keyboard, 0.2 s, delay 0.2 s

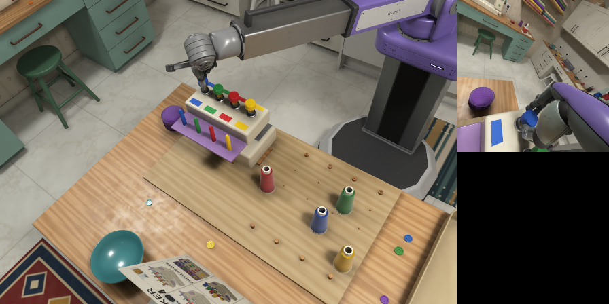R -170 782 833, -1 100 0, -14 0 99, 25, tips 16 26 122, 25 65 123, 7 67 123, -8 28 67, -17 31 58. Base. Camera 1037, -9 81 58, 99 11 0

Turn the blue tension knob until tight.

> q10 z3 thumb 0 -2 0 index 0 2 0 middle 0 2 0 little 0 -1 1
